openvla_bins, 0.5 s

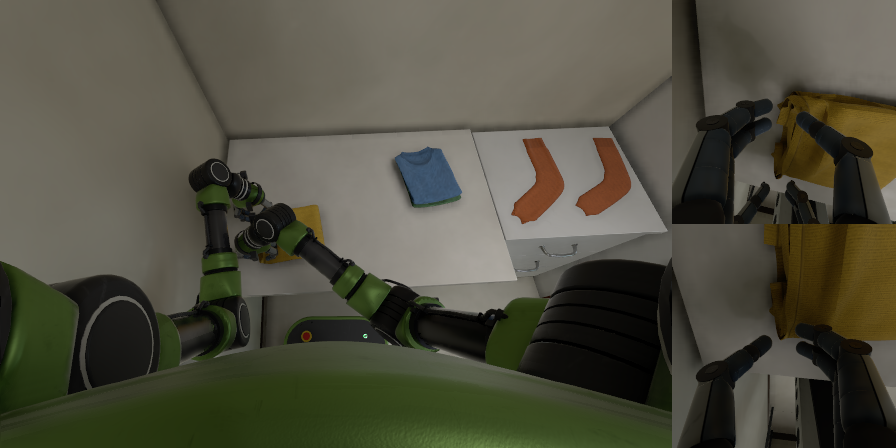R -225 93 852, -8 38 92, 97 -17 15, 25, tips 0 -22 145, 12 20 147, -12 20 147. L -257 -30 907, -10 42 90, 97 -15 18, 25, tips 0 22 145, 12 -21 147, -12 -20 147. Base. Camera 1657, 0 -40 -91

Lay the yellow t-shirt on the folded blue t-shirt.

140 118 112 129 123 130 58 128 127 128 128 130 128 128 130 128 141 118 112 128 125 129 57 128 129 129 128 128 128 128 127 128 128 128 128
